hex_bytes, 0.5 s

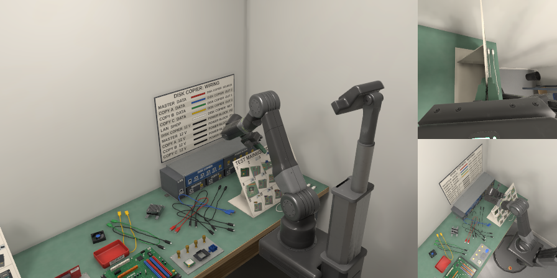R 251 941 1732, 66 75 -1, 56 -50 -66, 3. Base. Camera 1189, -2 44 90, 100 4 0

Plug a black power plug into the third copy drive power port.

8017FE80780A7FD804ACD800800800
